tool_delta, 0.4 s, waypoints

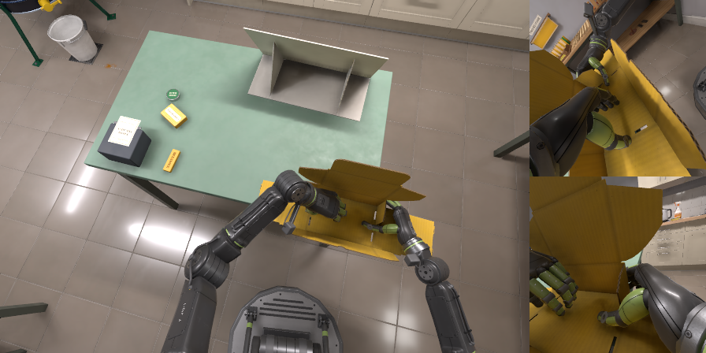R 293 889 198, -71 57 42, 29 -31 90, 70, tips 27 6 125, 22 92 126, 4 91 125, -12 91 122, -28 93 108. L 138 885 191, 3 100 6, -97 1 26, 69, tips 15 -11 125, 21 -93 126, 3 -96 126, -13 -95 122, -28 -95 107. Base. Camera 909, -4 94 34, 100 4 0

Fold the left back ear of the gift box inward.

R495494508500498499498t489499500i499498500m500498500r500496500l500497502 L505571484512512492490t500503499i500511500m501514499r500512500l500511502 B500500500
